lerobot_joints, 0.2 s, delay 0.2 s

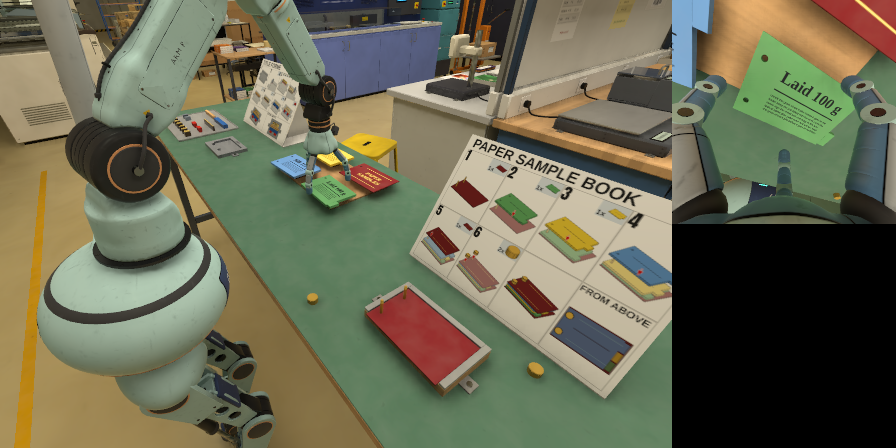R joints -22 32 108 -3 35 109, 438 186 66, 0 1 -100, 9 -100 -1, 135, tips 0 -76 146, 65 38 147, -65 38 147. Torso joints 307. Base. Camera 66 -624 527, 37 73 -58, 88 -47 -2
{"j1.pos": -22.3, "j2.pos": 32.3, "j3.pos": 107.7, "j4.pos": -2.8, "j5.pos": 34.6, "j6.pos": 109.3, "grip.pos": 95, "thumb_x.pos": 0.0, "thumb_y.pos": -75.6, "thumb_z.pos": 146.4, "index_x.pos": 65.2, "index_y.pos": 38.2, "index_z.pos": 147.0, "middle_x.pos": -65.2, "middle_y.pos": 38.3, "middle_z.pos": 147.0, "t1.pos": 306.5, "forward.pos": 0.0, "left.pos": 0.0, "turn_left.pos": 0.0}

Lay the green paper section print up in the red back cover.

{"j1.pos": -21.7, "j2.pos": 35.9, "j3.pos": 105.8, "j4.pos": -2.8, "j5.pos": 32.8, "j6.pos": 109.3, "grip.pos": 95, "thumb_x.pos": 0.0, "thumb_y.pos": -75.8, "thumb_z.pos": 146.4, "index_x.pos": 65.5, "index_y.pos": 38.4, "index_z.pos": 146.9, "middle_x.pos": -65.4, "middle_y.pos": 38.5, "middle_z.pos": 146.9, "t1.pos": 306.5, "forward.pos": -0.1, "left.pos": 0.0, "turn_left.pos": 0.0}
